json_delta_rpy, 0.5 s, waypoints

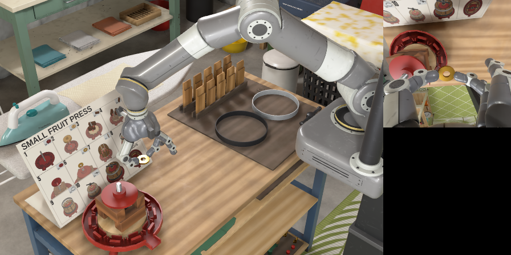R 523 417 207, -1 -4 -100, -8 -100 4, 31, tips 0 -30 158, 30 95 176, 0 25 160, -30 95 176. Base. Camera -435 1197 1266, 55 -57 -61, -72 -69 0

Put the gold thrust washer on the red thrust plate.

{"arm": {"position": {"x": -20.9, "y": 106.8, "z": 15.8}, "rotation": {"roll": 0.3, "pitch": 0.0, "yaw": 0.1}, "grip": 0.11, "thumb": {"thumb_x": 0.0, "thumb_y": 3.6, "thumb_z": -1.2}, "index": {"index_x": 0.0, "index_y": -0.4, "index_z": 0.2}, "middle": {"middle_x": 0.0, "middle_y": -5.9, "middle_z": -2.3}, "ring": {"ring_x": 0.0, "ring_y": 0.2, "ring_z": -0.4}}}
